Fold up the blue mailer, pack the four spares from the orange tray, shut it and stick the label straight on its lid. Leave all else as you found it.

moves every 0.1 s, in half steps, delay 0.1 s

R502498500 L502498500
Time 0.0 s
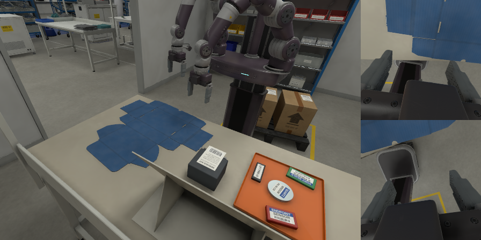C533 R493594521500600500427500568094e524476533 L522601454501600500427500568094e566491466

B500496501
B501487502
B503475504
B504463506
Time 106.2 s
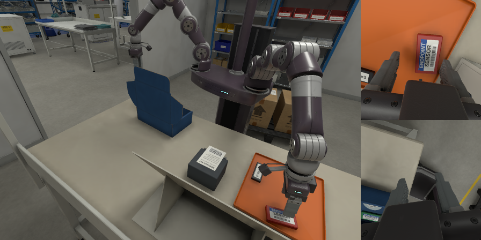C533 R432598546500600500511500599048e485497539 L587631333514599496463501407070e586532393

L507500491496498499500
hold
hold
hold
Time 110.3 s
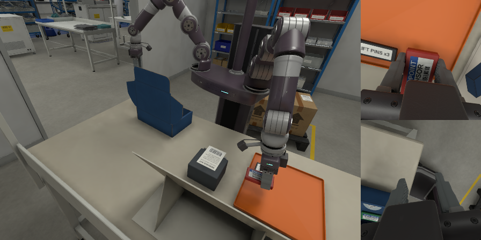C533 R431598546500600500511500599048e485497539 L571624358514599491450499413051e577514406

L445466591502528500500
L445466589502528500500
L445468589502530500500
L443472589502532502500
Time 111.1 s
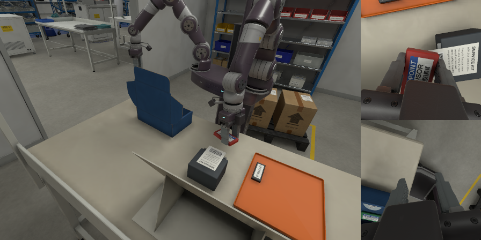C533 R431598546500600500511500599048e485497539 L548614394510599486417500444051e567499429

L444492583504538503500
L446494581504538503500
L449494578502538502500
L449494578502538500500
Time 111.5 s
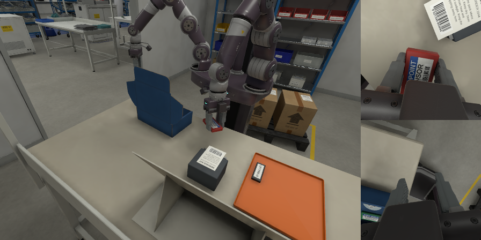C533 R431598546500600500511500599048e485497539 L536612411505599484405500469051e563496440

L449492576502540500500
L449494576502540500500
L449494578504538501500
L449494580504538503500
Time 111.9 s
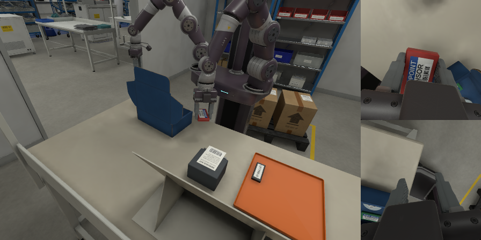C533 R431598546500600500511500599048e485497539 L524611430501599484400501501051e558495452

L447492579502538502500
L443494579502538500500
L435498578502538500500
L425504573502536502500
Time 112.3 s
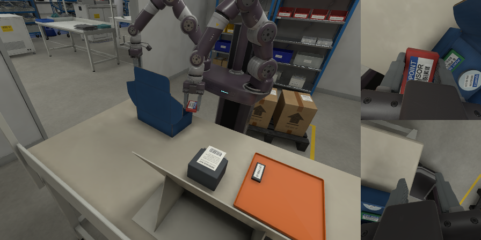C533 R431598546500600500511500599048e485497539 L511610447496599484404501529051e553497460

L416510565502530502500
L411516558502526502500
L408518552502524502500
L406520550502522502500
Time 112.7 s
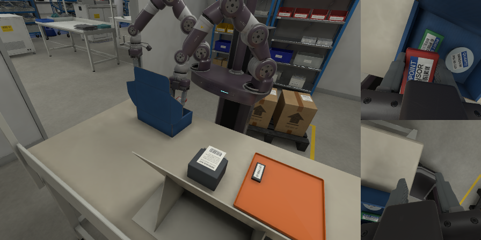C533 R431598546500600500511500599048e485497539 L494613458494599485411501546051e545502465

L406520550502520502500
L407520548502520502500
L407520548502518502500
L428516539500514502500
